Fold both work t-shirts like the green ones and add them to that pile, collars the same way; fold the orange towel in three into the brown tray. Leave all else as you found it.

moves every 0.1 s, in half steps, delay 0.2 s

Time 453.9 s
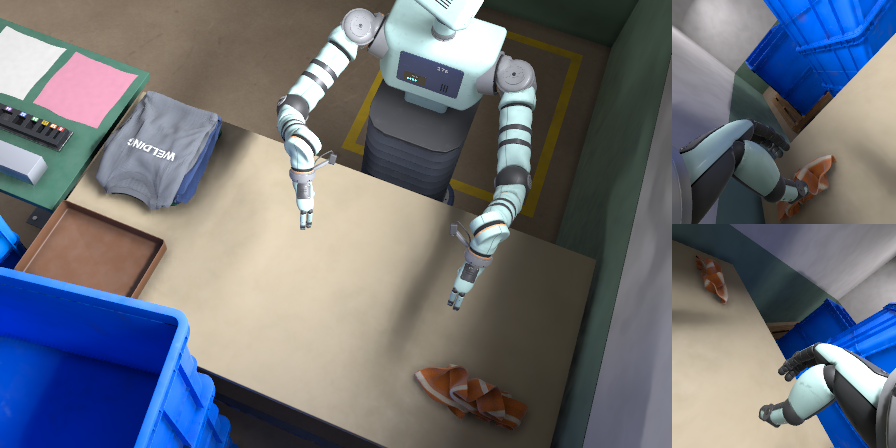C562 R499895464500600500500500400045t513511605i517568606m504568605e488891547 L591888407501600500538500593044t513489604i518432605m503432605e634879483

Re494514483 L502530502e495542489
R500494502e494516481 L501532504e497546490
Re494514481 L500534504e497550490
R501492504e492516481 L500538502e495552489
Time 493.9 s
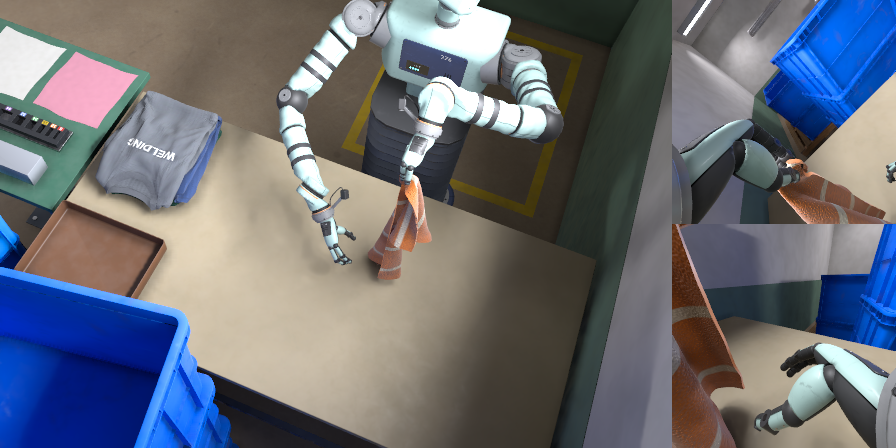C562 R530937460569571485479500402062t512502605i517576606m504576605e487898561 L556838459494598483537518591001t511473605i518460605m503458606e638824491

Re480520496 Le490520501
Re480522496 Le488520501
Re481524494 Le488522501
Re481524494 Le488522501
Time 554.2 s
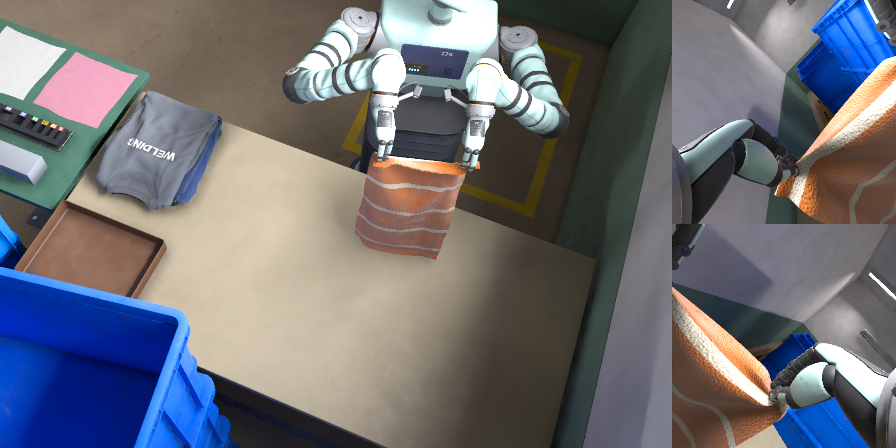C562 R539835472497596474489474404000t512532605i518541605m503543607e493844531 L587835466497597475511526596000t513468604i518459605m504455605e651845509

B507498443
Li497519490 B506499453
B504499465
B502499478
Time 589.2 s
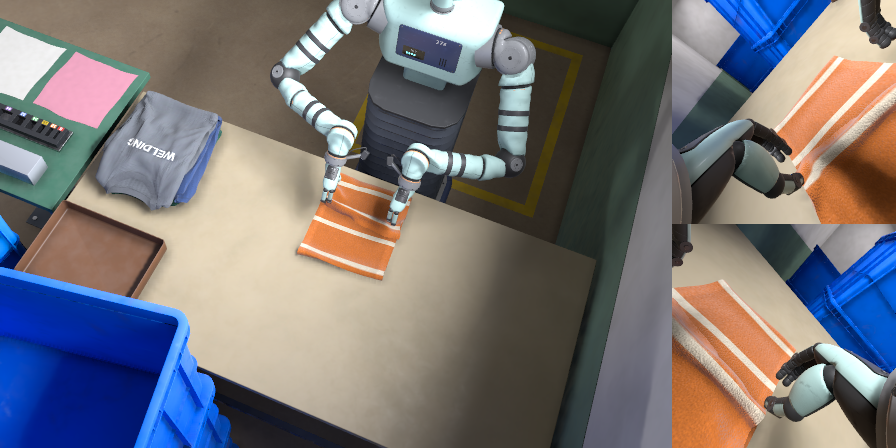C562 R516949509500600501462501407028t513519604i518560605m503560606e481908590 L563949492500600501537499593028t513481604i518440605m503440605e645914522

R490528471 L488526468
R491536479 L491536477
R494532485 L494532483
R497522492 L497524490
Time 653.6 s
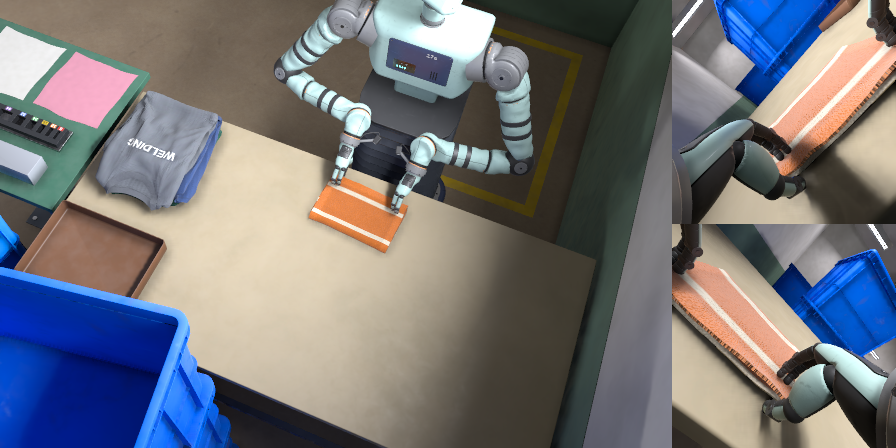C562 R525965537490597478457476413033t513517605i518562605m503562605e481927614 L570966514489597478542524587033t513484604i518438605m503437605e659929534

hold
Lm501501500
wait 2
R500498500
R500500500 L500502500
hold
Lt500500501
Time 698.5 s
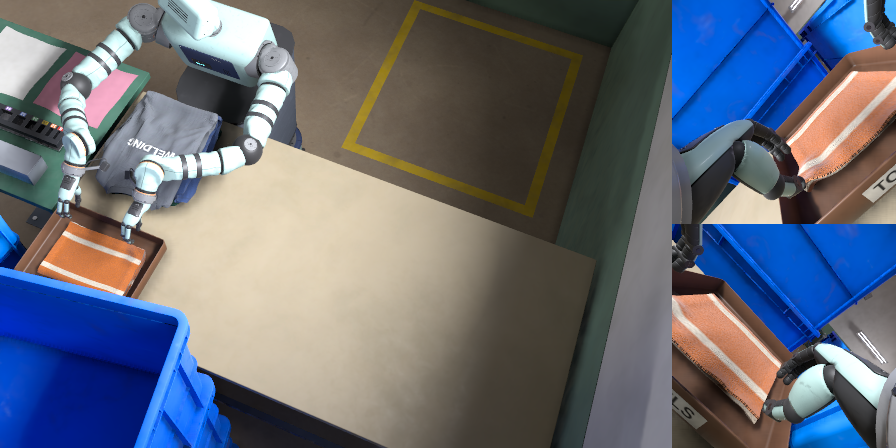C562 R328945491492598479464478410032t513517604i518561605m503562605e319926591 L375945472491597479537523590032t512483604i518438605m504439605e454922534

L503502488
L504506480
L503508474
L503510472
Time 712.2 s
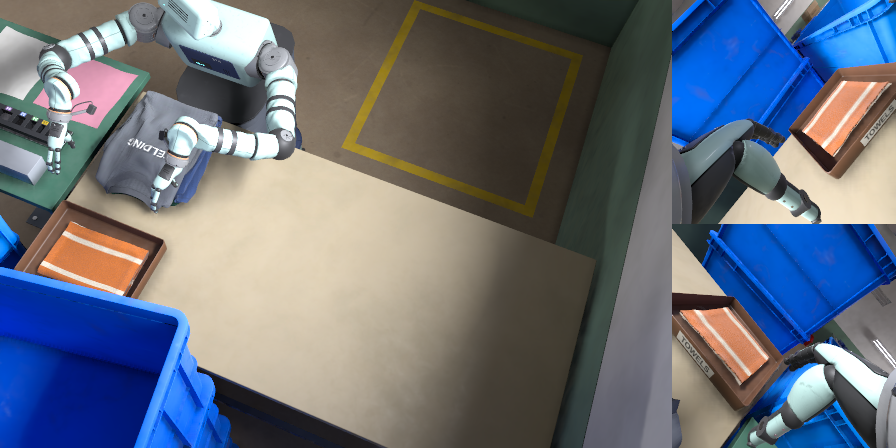C562 R326915517496599487474486404081t512490603i518590604m503589606e305909606 L400915487494599488548514587081t513511603i518414605m504411605e479907531

R503448506e517450506 L503448508e494452517
R502448502e518452502 L502446502498500500500e490452517
R502458500e516458504 L500456498e492460515
R500462500e516462504 L500464500e492464515
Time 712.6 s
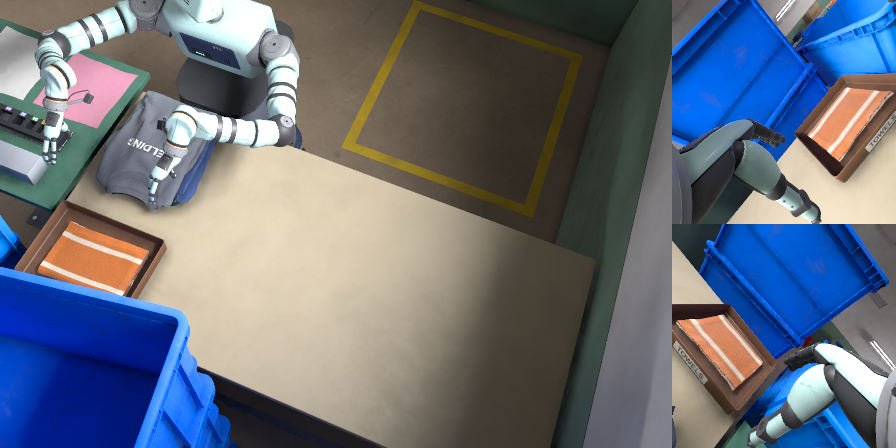C562 R326905519496599486474485405081t512490603i518590604m503589606e307900608 L400905489493599487548514586081t513511603i518414605m504411605e479898534

R500460500e516460504 L500462502e492462515
R502462502498500502500e516462504 L502462502e494462515
R503462504e516464504 L503462504e492462515
R502458502e518458502 L501458504e492460517
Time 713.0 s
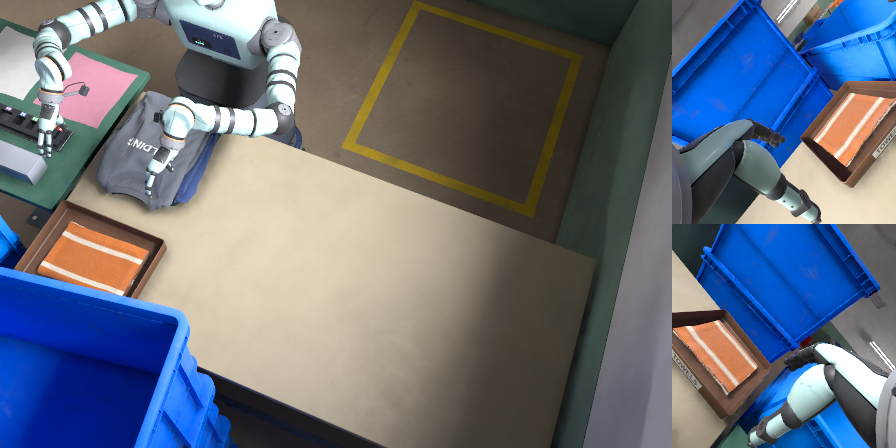C562 R326896518496599486474485404081t512490603i518590604m503589606e310890609 L400896488494599487548515586081t513511603i518414605m504411605e478888538

R502454502e518454502 L502454500e490456517
R502460502e518458502 L502458500e490458515
R500458500500500500500e518458500 L500460502e488460515
R500458500e518458500 L500460502e488460515
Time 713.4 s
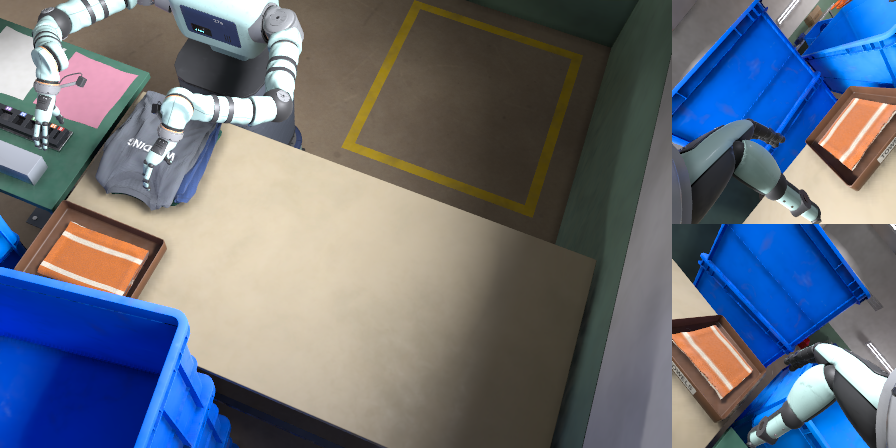C562 R326887518496599486474485405081t512490603i518590604m503589606e313880611 L400887488494599487548515586081t513511603i518414605m504411605e477879542

R502460502e518458500 L502458500e488460515
R502458502500500500500e518458500 L502458500e488458515
R502456502e518458498 L500458502502500500500e486458514
R500462502e518462498 L502462502e486462512
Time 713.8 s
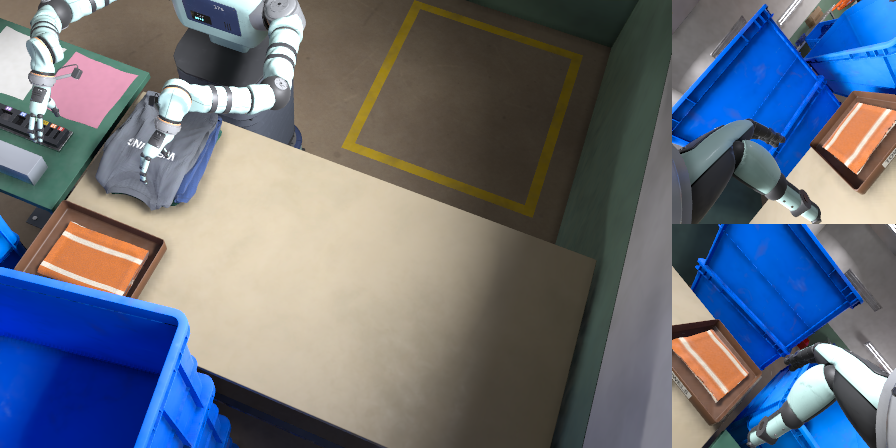C562 R326877518496599486474485404081t512490603i518590604m503589606e317868612 L400877488494599487548515586081t513511603i518414605m504411605e475867546

R500468500e518464498 L502466502e488466513
R502472500500500500500e516466498 L500470500e490468513
R502480500 L500482500e489482509
R502494500502500500500 Le490498503
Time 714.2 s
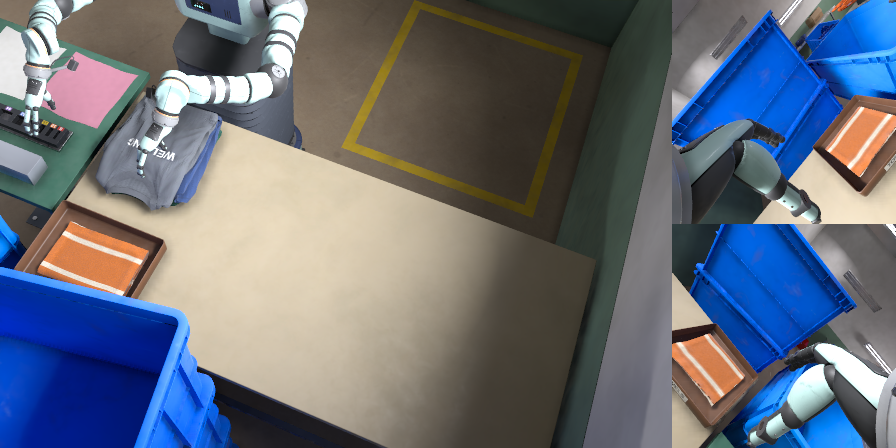C562 R326871518496599486474485404081t512490603i518590604m503589606e319862613 L400870488493599488548514587081t513511603i518414605m504411605e474860548

hold
hold
L502494502
hold
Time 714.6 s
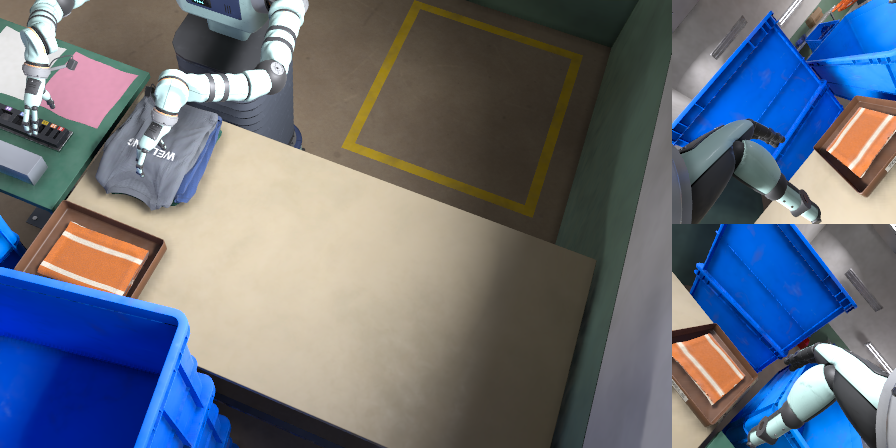C562 R326870517496599487474487404081t512490603i518590604m503589606e321859612 L400870487494599488548514587081t513511603i518414605m504411605e472858549

L503494504500500500500
hold
hold
hold
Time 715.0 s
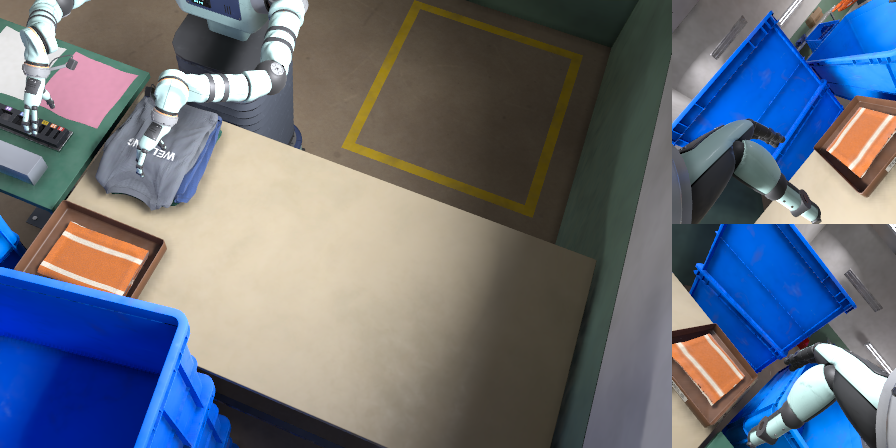C562 R326870517496599487474486404081t512490603i518590604m503589606e320859613 L400870487494599488548514587081t513511603i518414605m504411605e473858549

hold
hold
R504496517 L510496515
R506498531500498498500 L519500527502502500500
R511502544502498498500 L528502536502502498500
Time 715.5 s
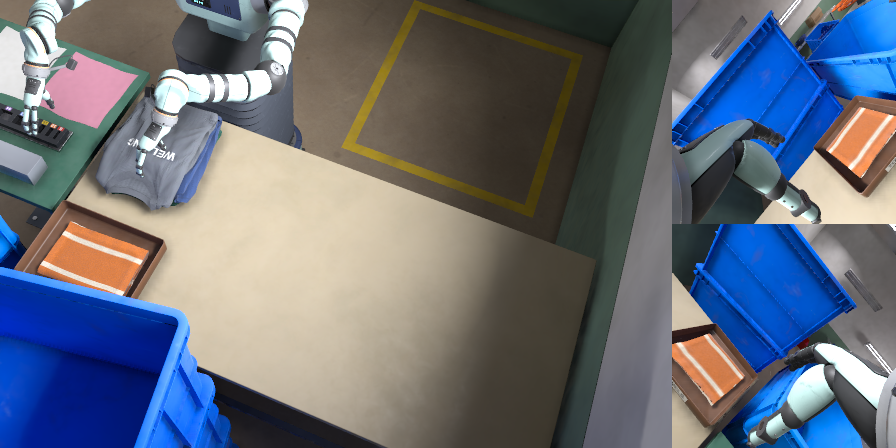C562 R326870517496599487474486404081t512490603i518590604m503589606e320859613 L400870487494599488548514587081t513511603i518414605m504411605e472858549

R511504556504498499500 L535502545502502498500
R514504566504498499500 L544506554504502499500
R515506574504496499500 L549508560506504497500
R515508576506496499500 L551508563506504497500
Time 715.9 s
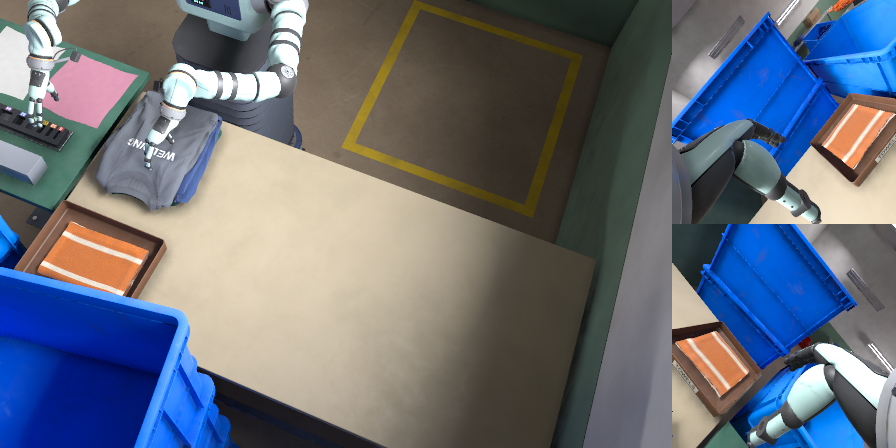C562 R327871526497599488475488404081t512489603i518590604m503589606e315861619 L405871494494599489549513586081t513511603i518414605m504411605e481861548

R515508576506496499500 L551508563506502497500
R515508578506496497500 L551510563506504497500
R515508578506498497500e476502549 L551510563506504497500
R515508576506498499500 L551508563504502497500
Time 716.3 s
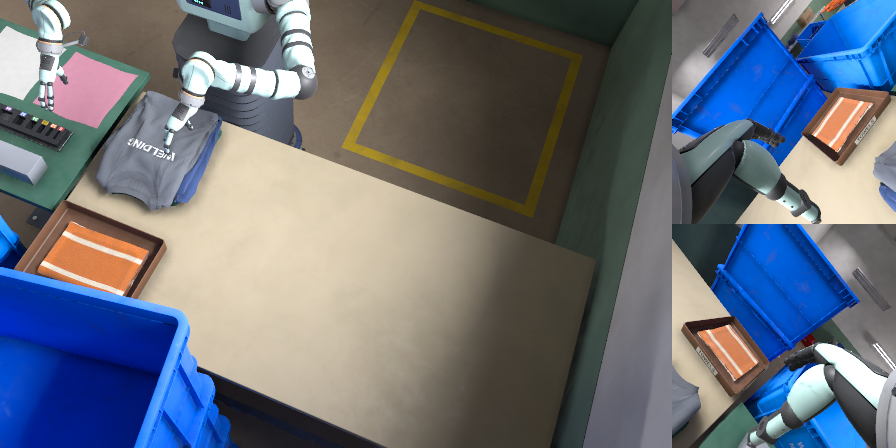C562 R330874542497600491478491403081t512489603i518590604m503589606e307862630 L416874508496600492551509585081t513511603i518414605m504411605e495863549

R515508576506496499500 L551508563506502497500
R515508576506496497500 L551508563506504497500
R515508576506496497500 L549508562506504497500
R514508568 L544508556
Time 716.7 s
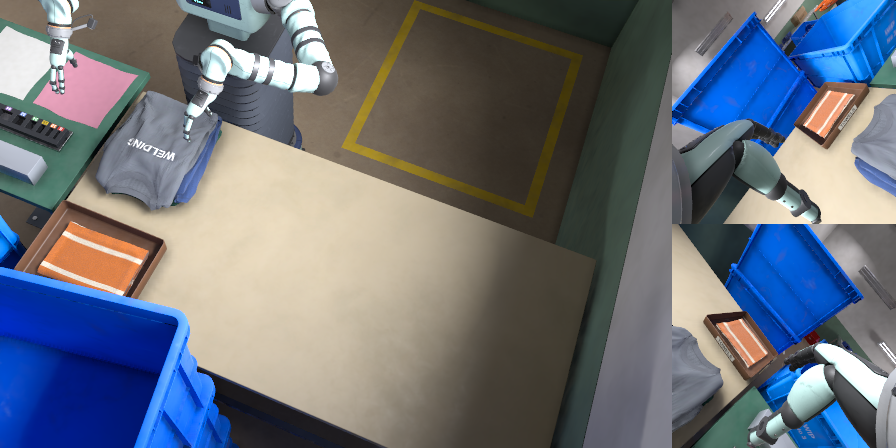C562 R333877559498600495480494402081t512489603i518590604m503589606e301861643 L427876521498600495553505584081t513511603i518414605m504411605e509862553

R511506558504498499500 L537506547504502497500e536496519
R509504545506498499500 L530504536504502497500
R506502531 L521502525504502499500
R504500517 L510500513
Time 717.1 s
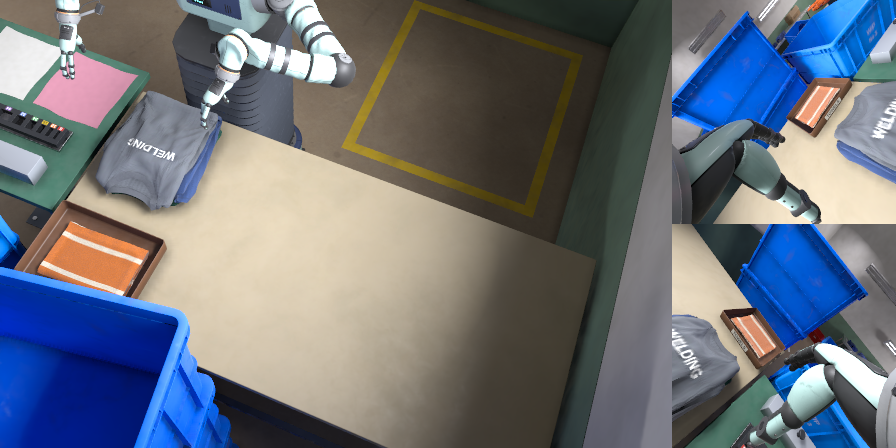C562 R336879574500600498482498402081t512489603i518590604m503589606e298858655 L436879533499600498555502583081t513511603i518414605m504411605e520860558

L503498506
hold
hold
hold
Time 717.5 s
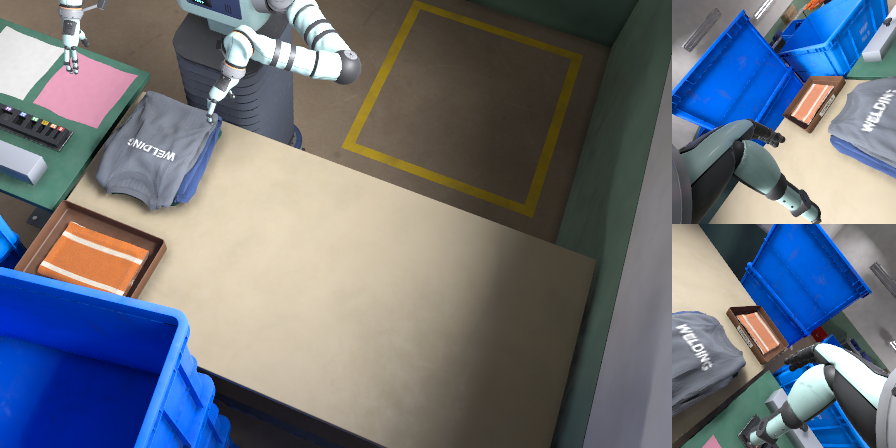C562 R337880578500600499482499402081t512489603i518590604m503589606e298857659 L439879537500600500556500583081t513511603i518414605m504411605e523859560

hold
hold
hold
hold
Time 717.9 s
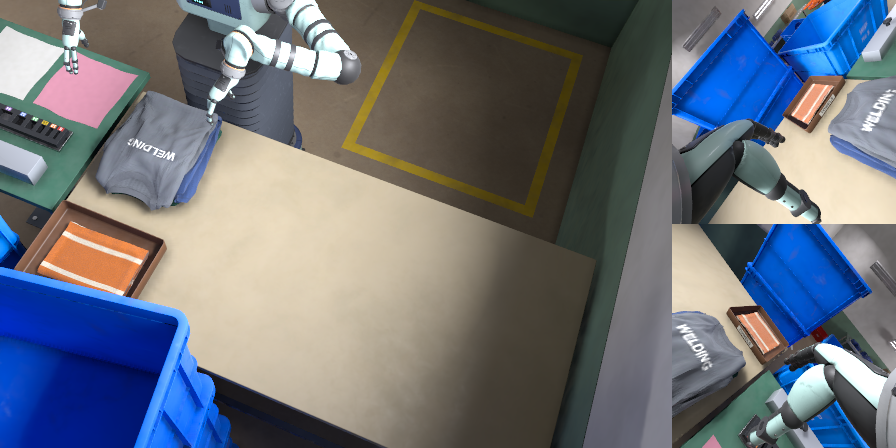C562 R337880578500600500482500402081t512489603i518590604m503589606e298856659 L439879537500600500556500583081t513511603i518414605m504411605e523859560

hold
hold
hold
hold
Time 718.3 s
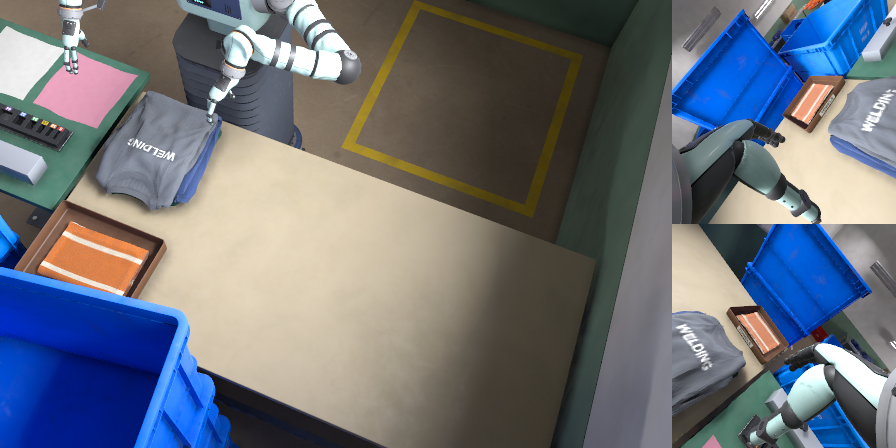C562 R337880578500600500482500402081t512489603i518590604m503589606e298856659 L439879537500600500556500583081t513511603i518414605m504411605e523859560

hold
hold
hold
hold
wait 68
done
